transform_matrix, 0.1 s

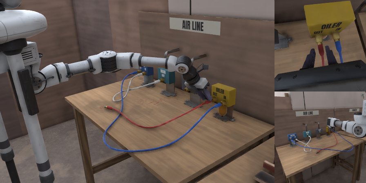R 802 -564 126, 43 -33 -84, -33 -92 20, 31. Camera -365 -1060 680, 73 58 -37, 60 -80 -8
matrix: 0.842 -0.327 0.430 0.802 -0.191 -0.924 -0.330 -0.564 0.505 0.196 -0.840 0.126; gripper: 0.031

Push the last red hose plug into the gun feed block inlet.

matrix: 0.816 -0.380 0.435 0.782 -0.252 -0.912 -0.323 -0.526 0.520 0.154 -0.840 0.151
